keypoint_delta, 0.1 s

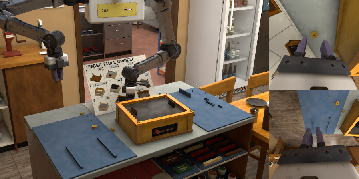R -351 515 1390, 0 100 0, 78 0 63, 15. L -22 780 1697, 1 100 0, 0 0 -100, 44. Base. Camera 846, 0 38 92, 100 0 0

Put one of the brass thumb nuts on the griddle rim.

R500500500 L501511500498500501498500501 B500500500
